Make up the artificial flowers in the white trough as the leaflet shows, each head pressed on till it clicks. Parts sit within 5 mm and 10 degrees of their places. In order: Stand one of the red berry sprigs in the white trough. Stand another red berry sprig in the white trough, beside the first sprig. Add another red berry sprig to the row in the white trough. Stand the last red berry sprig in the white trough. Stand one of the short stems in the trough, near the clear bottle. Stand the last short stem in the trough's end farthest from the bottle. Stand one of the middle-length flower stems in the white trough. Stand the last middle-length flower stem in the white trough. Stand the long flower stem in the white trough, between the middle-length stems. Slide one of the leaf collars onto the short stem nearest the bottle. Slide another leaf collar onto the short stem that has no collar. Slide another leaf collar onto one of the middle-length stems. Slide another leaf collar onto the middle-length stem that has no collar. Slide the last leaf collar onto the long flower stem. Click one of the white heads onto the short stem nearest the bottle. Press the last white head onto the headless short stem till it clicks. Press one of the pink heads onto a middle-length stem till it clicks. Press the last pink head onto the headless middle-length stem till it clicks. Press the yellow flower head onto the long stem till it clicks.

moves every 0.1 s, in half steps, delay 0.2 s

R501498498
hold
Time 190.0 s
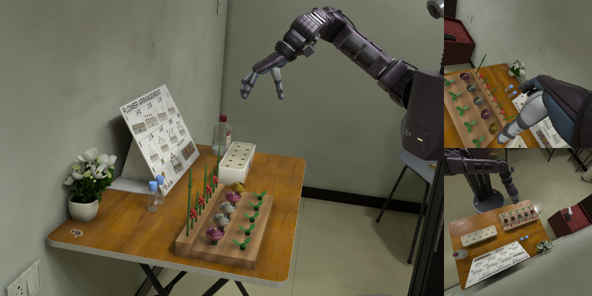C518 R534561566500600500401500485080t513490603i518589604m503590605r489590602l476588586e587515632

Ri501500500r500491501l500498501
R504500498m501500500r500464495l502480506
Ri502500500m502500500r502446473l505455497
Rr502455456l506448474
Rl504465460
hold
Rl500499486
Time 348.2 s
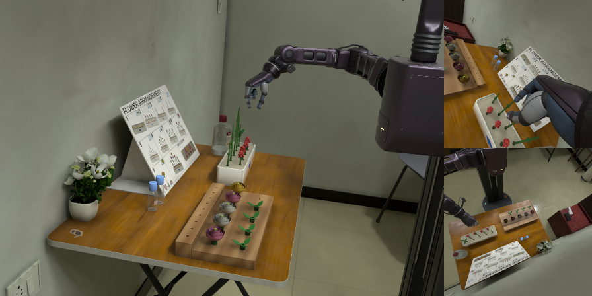C518 R536586639498599486404494472011t512522605i513556606m505537562r492534555l482533550e624546667

R505540386500504500500
R503540392500504500500e442498491
R500538405500506500500e435496486
R498536415499506502500
R498540415500506500500
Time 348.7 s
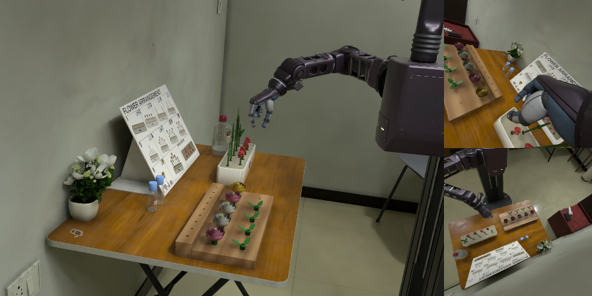C518 R538594612497599486404493474011t512522605i513556606m505537562r492534555l482533550e615546665

R498544408
R497550398500504500500
R498554394
R498560394
R497566398
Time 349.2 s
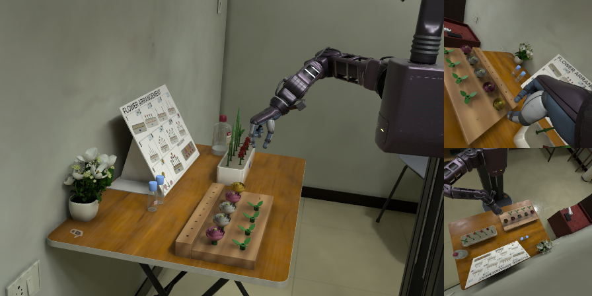C518 R538604590496599486403493478011t512522605i513556606m505537562r492534555l482533550e596549659

R498574408
R500578419e443564434
R501572441e463554447
R502560461
R500542481
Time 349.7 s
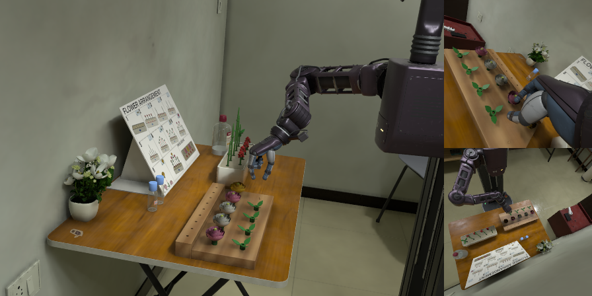C518 R537621567496599485403493479011t512522605i513556606m505537562r492534555l482533550e576564643

R501524491
R501508498500502500500
hold
R501498498
hold
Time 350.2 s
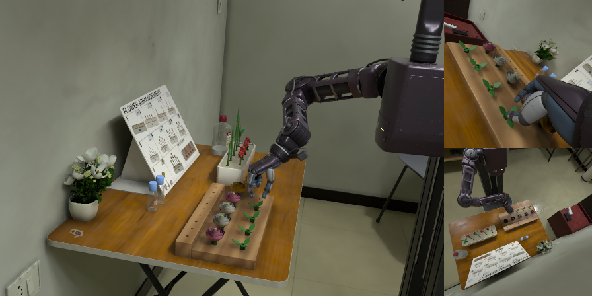C518 R537630562496599485402493479011t512522605i513556606m505537562r492534555l482533550e573570638

hold
R499510497
R499520497
R501534496
R501540498499498502500
R501536498
R501524498500500500500
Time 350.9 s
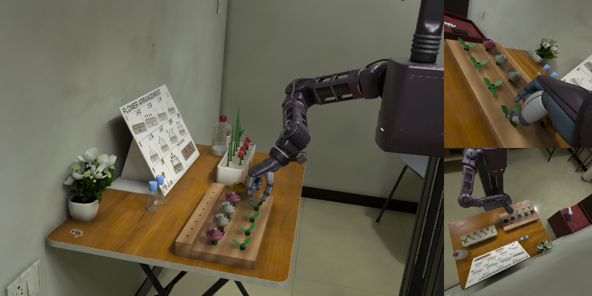C518 R537634561496599485402493480011t512522605i513556606m505537562r492534555l482533550e573573637

R501512498
hold
hold
hold
Rt500506500i500494500
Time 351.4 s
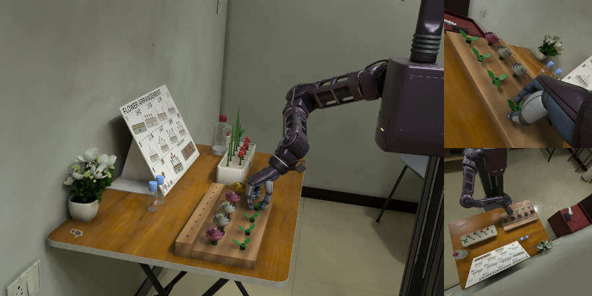C518 R537639561496599485402493479011t512522605i513556606m505537562r492534555l482533550e575576637

R501498498
Rt500506500i500493500
Rt500506500i501493500
Rt500506500i501493500
Rt500503499
Rt501505498i501494497m500500499r500500499
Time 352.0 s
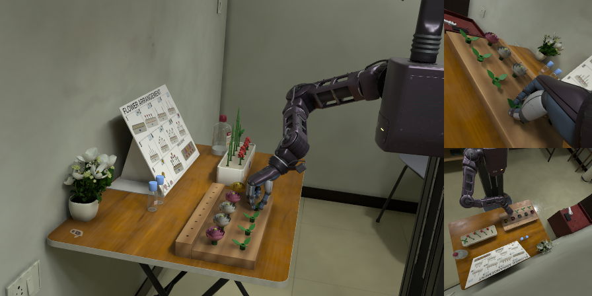C518 R537639561496599485402493479002t512529605i513549606m505537562r492534555l482533550e575576637

Ri501495498m500500498r500500498l500500499
Rt501505498m500500497l500500498
Rr500500498
hold
hold
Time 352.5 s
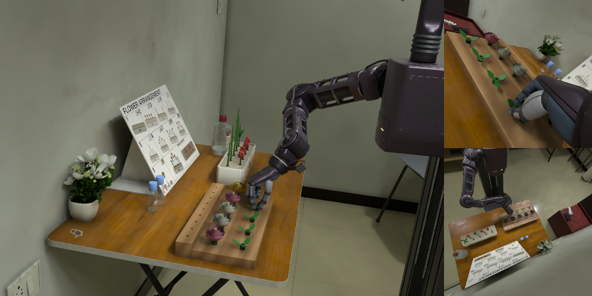C518 R537639562496599485402493479000t513529605i514547606m505537560r492534554l482533549e575576637

R501492498e496490502
R501484498e495484504
R502462501e496476509
R506442506e500464519
R507418519500498500500m500500499r499501499l500500499e505444532
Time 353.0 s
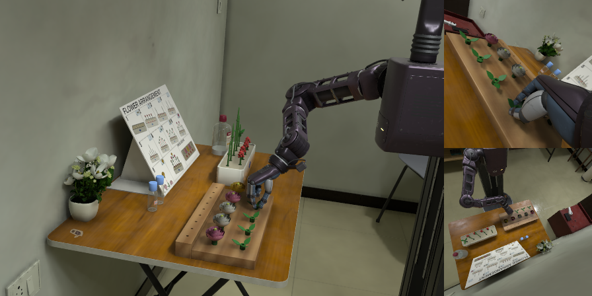C518 R537638561496599485402493479000t513529604i514547606m505537559r492534553l482533548e574575637

R507404533e515430543
R500402550500496500500e532424554
R492406564e544418557
R480410575500496500500e557422559
R474420581e563432553
